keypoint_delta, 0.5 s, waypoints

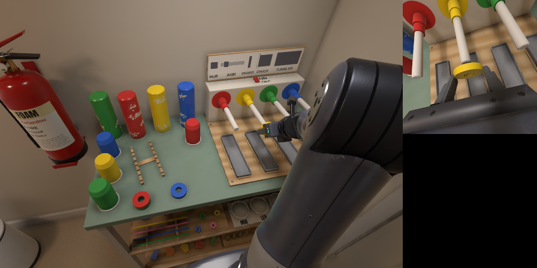R 253 501 538, -14 73 67, 98 -1 21, 57. Base. Head -12 44. Camera 637, 0 69 72, 100 0 0

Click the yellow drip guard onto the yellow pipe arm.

R496500512509500502491500498 B500500500
